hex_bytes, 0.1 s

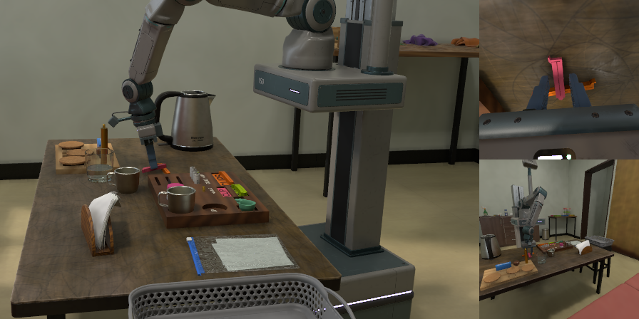R -238 484 1761, 19 98 4, -22 0 98, 30. Base. Camera 512, 1 26 97, 100 -4 0

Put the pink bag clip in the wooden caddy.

806801811800800800BA9800800800
